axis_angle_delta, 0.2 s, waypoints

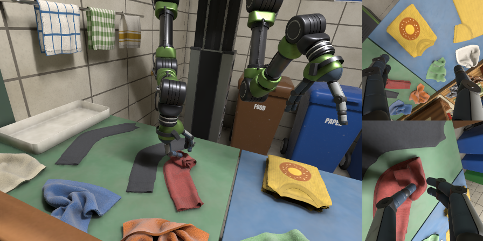R 515 80 862, -45 33 -83, -68 49 55, 21, tips 0 -22 147, 12 16 146, -12 16 146. L 484 435 1082, 12 12 -99, 71 69 17, 126, tips 0 75 145, 12 -74 147, -12 -74 147. Base. Camera 1111 264 1273, -86 -29 -43, -36 93 8

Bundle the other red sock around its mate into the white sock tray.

right position: -0.4 0.3 2.0; rotation: -0.59 -0.81 0.00 10.5; gripper: 1.7; thumb: 0.0 0.4 -0.1; index: 0.0 0.0 0.0; middle: 0.0 0.1 0.0
left position: 0.0 0.0 0.0
